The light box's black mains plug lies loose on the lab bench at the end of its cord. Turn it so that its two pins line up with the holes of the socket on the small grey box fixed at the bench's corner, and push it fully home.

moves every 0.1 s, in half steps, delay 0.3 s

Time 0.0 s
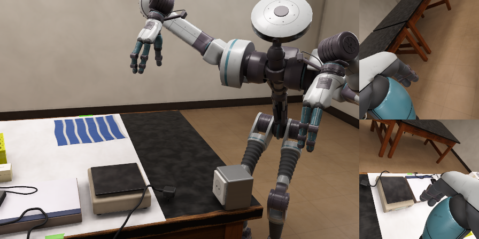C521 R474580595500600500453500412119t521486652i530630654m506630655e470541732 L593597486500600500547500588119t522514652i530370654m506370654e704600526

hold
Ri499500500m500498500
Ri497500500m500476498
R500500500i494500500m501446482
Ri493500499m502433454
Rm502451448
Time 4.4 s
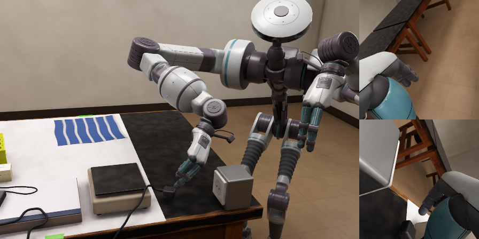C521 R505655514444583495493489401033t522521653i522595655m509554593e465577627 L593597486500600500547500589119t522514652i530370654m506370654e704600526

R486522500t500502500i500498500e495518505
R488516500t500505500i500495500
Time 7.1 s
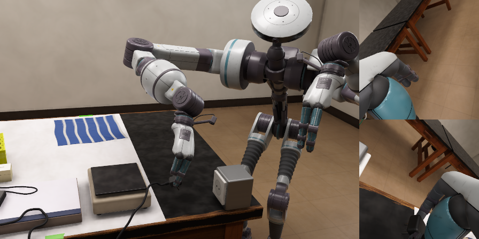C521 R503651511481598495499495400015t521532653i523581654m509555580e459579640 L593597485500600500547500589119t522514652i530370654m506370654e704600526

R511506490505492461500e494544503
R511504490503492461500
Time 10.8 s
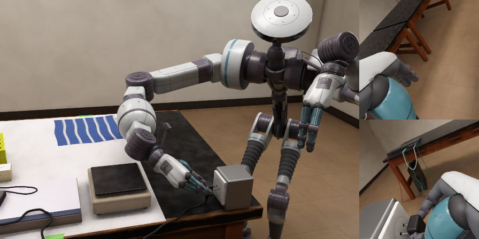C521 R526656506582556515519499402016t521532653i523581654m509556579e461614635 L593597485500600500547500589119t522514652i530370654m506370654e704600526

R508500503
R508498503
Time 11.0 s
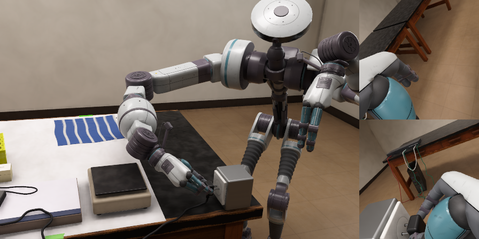C521 R527656507581557514519498402016t521532653i523581654m509556579e461614636 L593597486500600500547500589119t522514652i530370654m506370654e704600526

hold
hold
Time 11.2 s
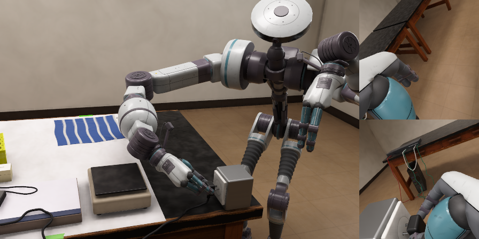C521 R527656507581557514519498402016t521532653i523581654m509556579e461614636 L593597485500600500547500589119t522514652i530370654m506370654e704600526

hold
R508500501500498500500
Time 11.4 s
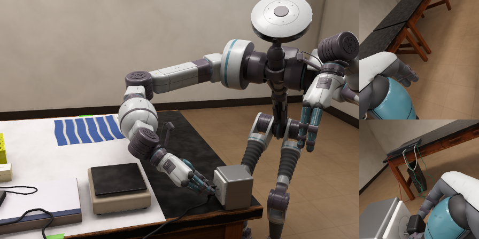C521 R528656507581557514519498402016t521532653i523581654m509556579e460614636 L593597485500600500547500589119t522514652i530370654m506370654e704600526

R510500503500496500500
R514500502
R517500504500496498500
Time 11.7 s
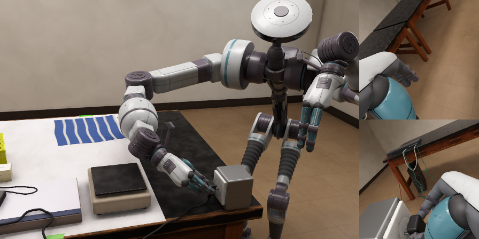C521 R528656507581557514519498402016t521533653i523582654m509556579e460614636 L593597485500600500547500589119t522514652i530370654m506370654e704600526

R519500503500494498500
R517500504500494500500
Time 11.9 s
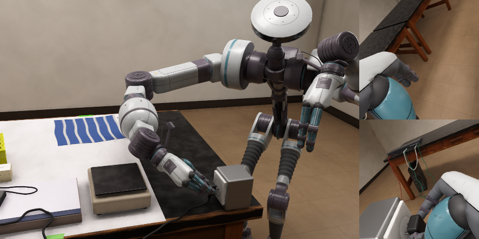C521 R528656507581557515520498402015t521533653i523582654m509556579e461614636 L592597485500600500547500589119t522514652i530370654m506370654e704600526

R514500502
R519500503500496500500
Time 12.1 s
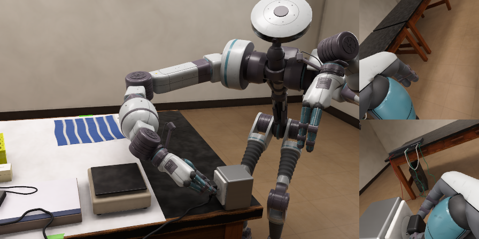C521 R530656507581557516521497402016t521533653i523582655m509556579e461614635 L592597485500600500547500589119t522514652i530370654m506370654e704600526

R521500505500494498500
R523500505500494498500
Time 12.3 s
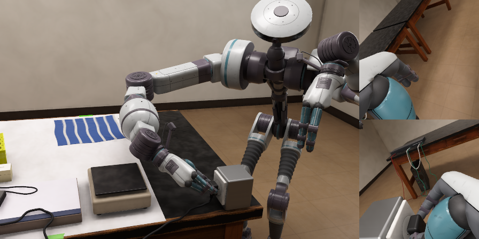C521 R530656507580557517522498403015t521533653i523582655m509556579e461614634 L592597485500600500547500589119t522514652i530370654m506370654e704600526

hold
Rt506541483
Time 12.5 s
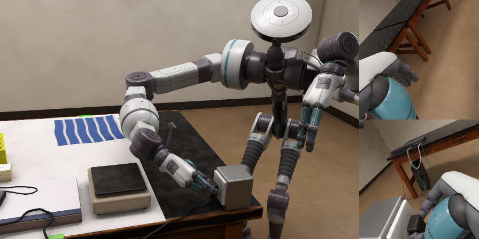C521 R530656507580557517523498403015t521533653i523582654m509556579e461614634 L592597485500600500547500589119t522514652i530370654m506370654e704600526

hold
hold
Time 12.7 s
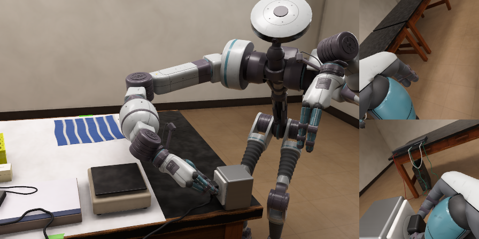C521 R530656507580557518524497403015t520533653i523582654m509556579e462614634 L592598485500600500547500589119t522514652i530370654m506370654e704600526

hold
R508500503500498500500t503522494i504478493
R498500500500500500500t500500501i500499500
R496500501t500499500i500501500
hold
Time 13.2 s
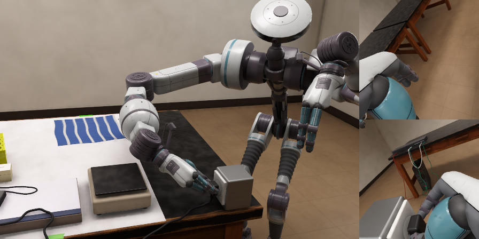C521 R530656507580557518524498403015t520533652i523582654m509556579e462614633 L592598485500600500547500589119t522514652i530370654m506370654e704600526

Rt500500499
R494500499i500500499
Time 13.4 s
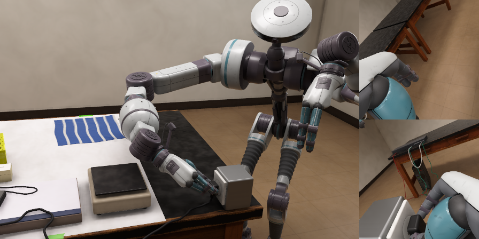C521 R530656507580557518524498403017t520532653i523582655m509556579e462614633 L593597485500600500547500589119t522514652i530370654m506370654e704600526

R483500494t500496500i499503500m500500501
R473500494t501492500i499508500m500499506
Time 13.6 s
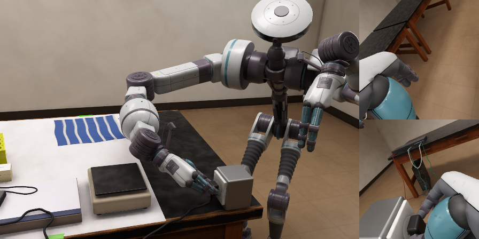C521 R530656507580557518524498403019t520530653i523584655m509556579e462614633 L593597486500600500546500589119t522514652i530370654m506370654e704600526

R466500505500502500500t501494500i499508500m500500507
R467500521500504500500i500504500m500500507
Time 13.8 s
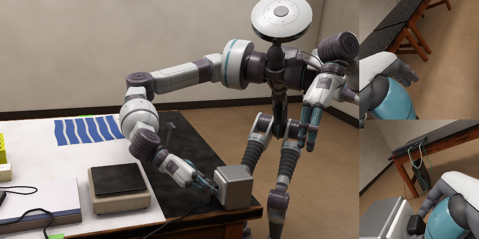C521 R530656507580557518524498403019t520530653i523585655m509556579e462614633 L593597486500600500547500589119t522514652i530370654m506370654e704600526

R471498536500506500500t500500501m500500507
R482496543500506500500i500499500m500499506
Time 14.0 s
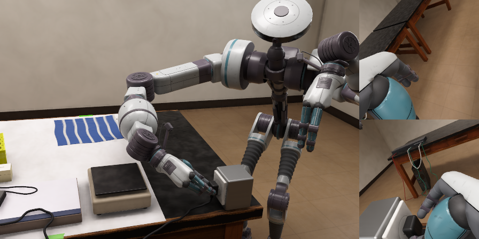C521 R528656507580557518524497403022t520529653i522586655m509555580e462615633 L593597486500600500547500589119t522514652i530370654m506370654e704600526

R495496539500506500500m500499505
R508498529m500500502e485484534
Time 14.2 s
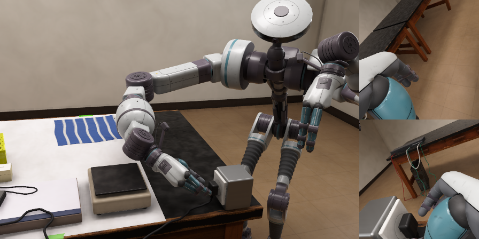C521 R525656508580557518523498403029t521524653i522592655m509555585e461614636 L593597485500600500547500589119t522514652i530370654m506370654e704600526

R513500518m500500501e492482513
R516498510e496482503
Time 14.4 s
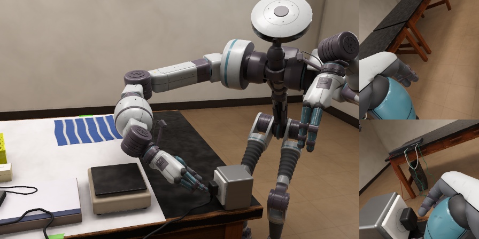C521 R522656511581557516521498402029t521524653i522592655m509555589e458614641 L593597485500600500546500589119t522514652i530370654m506370654e704600526

R513500506e498490502
R519500507
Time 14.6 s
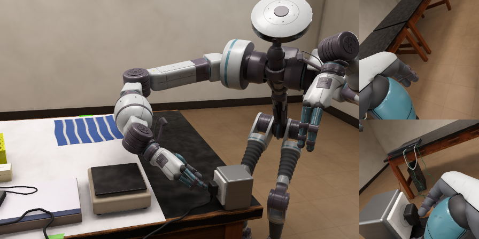C521 R522655516581557514519497402028t521524654i522592655m509554592e457612644 L593597486500600500546500589119t522514652i530370654m506370654e704600526

R523500509i500498500
R529498508
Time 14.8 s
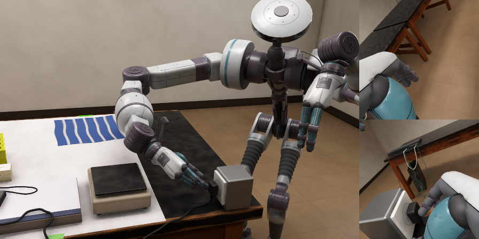C521 R523655517581557514518497402029t521524654i522592655m509554592e456611645 L593597486500600500547500589119t522514652i530370654m506370654e704600526

R534498510i501497500
R540498511i501496500
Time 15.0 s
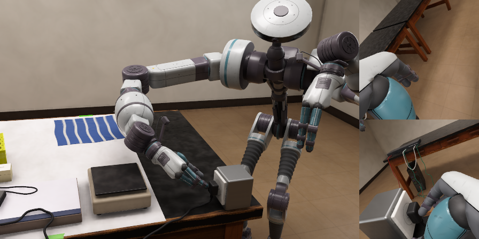C521 R523655517581557513518497402029t521524654i521593655m509554592e456610646 L592597485500600500547500588119t522514652i530370654m506370654e704600526

R544498512
R542498512i501495500
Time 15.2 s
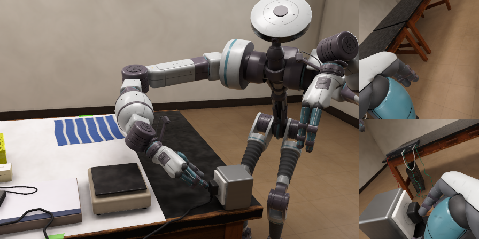C521 R523655517581557512516497401029t521524654i521593655m509554592e455609647 L592598485500600500547500589119t522514652i530370654m506370654e704600526

Ri501494500
R542496510500490498500i501493500
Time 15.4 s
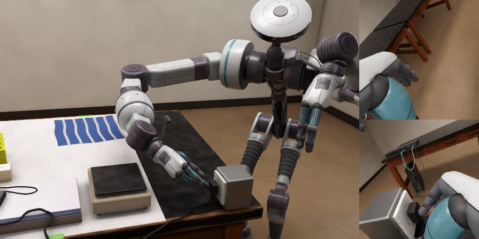C521 R524655518581557511515498401029t521524654i521594655m509554592e455609647 L592598485500600500547500589119t522514652i530370654m506370654e704600526

Ri501492500
Ri501491500
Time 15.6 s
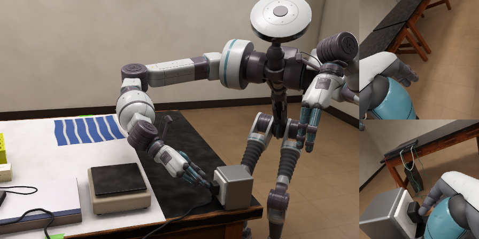C521 R525655518581558511514498401030t521524654i521594655m509554592e455608648 L592598485500600500547500589119t522514652i530370654m506370654e704600526

Ri502490500
R529498506500490498500t500496500i501496500
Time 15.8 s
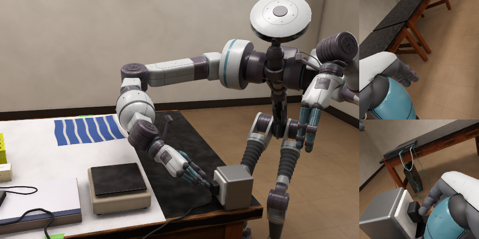C521 R525655518581558510513498401030t521524654i521595655m509554592e455608649 L592598485500600500547500589119t522514652i530370654m506370654e704600526

R508498501500494498500t500494500i501498500
R481496497500498500500i501499500
R452490488i501500500
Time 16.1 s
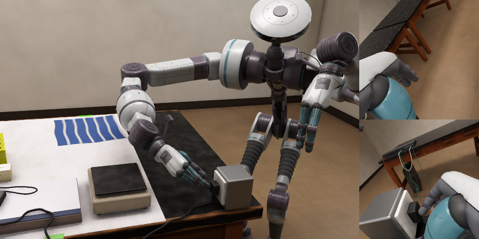C521 R525655518581558509512498401030t521524654i521595655m509554592e454608649 L592598485500600500547500589119t522514652i530370654m506370654e704600526

R427482482500498500500t501498500i500503500
R425472480i500504500
